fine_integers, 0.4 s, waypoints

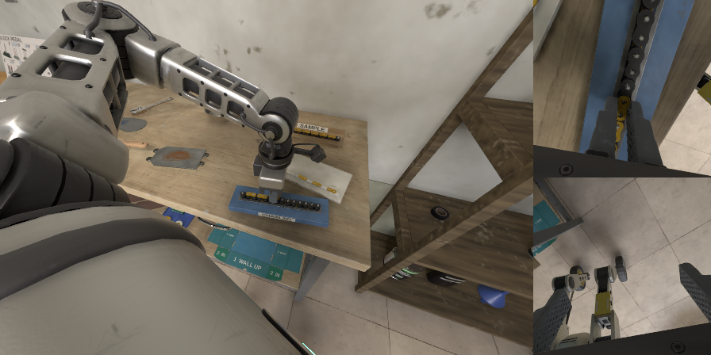R 372 -279 235, 0 0 -100, 0 -100 0, 110. L 336 213 50, 1 0 -100, -89 -46 -1, 11. Base. Head 39 48. Camera 101 49 428, 53 42 -74, 62 -78 0
37233,-27943,23538,31414,-13,15,11000,33591,21270,4979,-26782,16294,-30,1113,0,0,0,6743,8320

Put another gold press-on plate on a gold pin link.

37260,-27935,23541,31415,-14,7,11000,33593,21287,5274,-26840,16319,-2,27,-9,9,4,6741,8320
